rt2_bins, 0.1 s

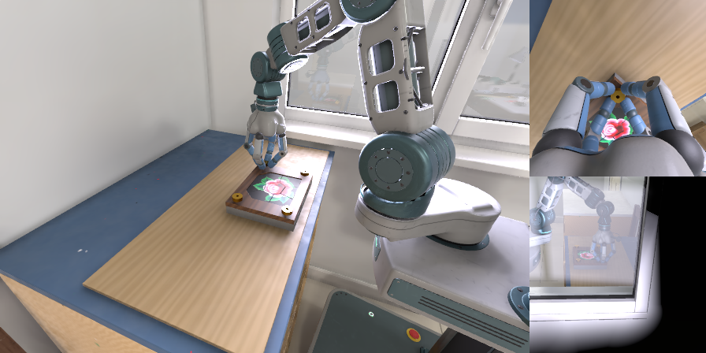R 521 -24 62, 0 0 -100, -99 -12 0, 20, tips 0 -20 157, 21 0 156, 0 20 157, -19 0 157. Base. Camera 216 545 393, 40 -76 -51, -87 -49 4

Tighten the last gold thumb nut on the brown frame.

0 128 128 128 128 128 128 245 128 128 128 128 128 128 128 128 128 128 128 128 128 128 128
